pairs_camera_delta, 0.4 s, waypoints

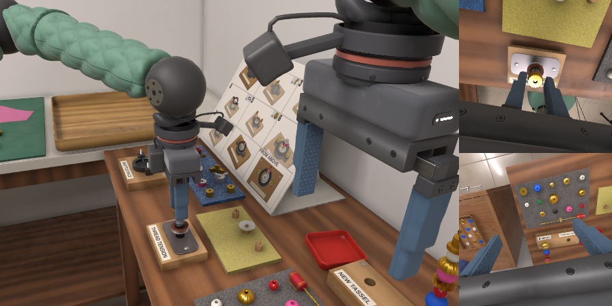R 99 53 318, -4 90 43, -44 -40 80, 110. L -86 91 645, -4 90 43, 33 42 -85, 28. Camera 447, 4 -90 -43

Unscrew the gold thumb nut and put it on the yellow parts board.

R: position x=+0 y=+0 z=+0 rotation rx=+0.1 ry=+0.0 rz=+0.0 | L: position x=+0 y=+0 z=+0 rotation rx=-1.3 ry=+22.9 rz=+11.2 grip=-15
